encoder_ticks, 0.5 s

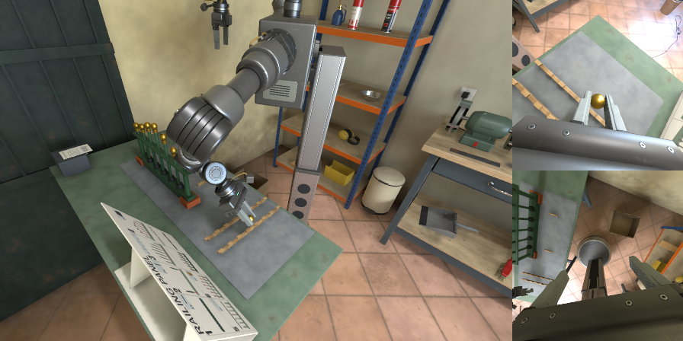R joints 156 17 -125 130 -41 41 -159, 362 -138 506, 0 0 -100, 0 -100 0, 110. L joints 52 78 -110 123 -74 -12 -48, 64 482 97, -60 2 -80, 3 100 1, 23. Torso joints 909. Base. Camera -37 1026 710, 14 -79 -60, -98 -21 6
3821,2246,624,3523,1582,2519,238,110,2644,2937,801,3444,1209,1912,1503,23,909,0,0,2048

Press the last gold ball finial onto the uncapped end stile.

3821,2246,624,3522,1581,2521,237,110,2873,2905,812,3423,1149,2158,1697,1,909,0,0,2048
